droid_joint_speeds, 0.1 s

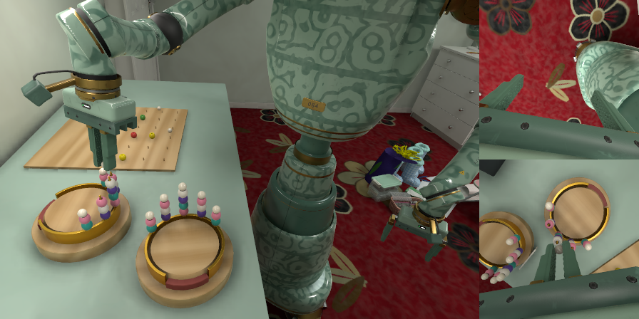R joints 58 26 -44 74 86 -118 63, 581 -233 982, 15 2 -99, 11 -99 0, 13. L joints -36 35 -15 96 35 -57 37, 88 354 655, -1 1 -100, 0 -100 -1, 110. Torso joints 411. Base. Camera 803 160 1282, -72 -39 -57, -53 85 8

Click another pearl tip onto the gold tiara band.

[0.20, -0.37, -0.03, -0.78, -0.34, 0.46, -0.61, 1.00, 0.00, 0.00, 0.00, 0.00, -0.01, 0.00, 0.00, 0.00, 0.000, 0.000, 0.000, 0.00]
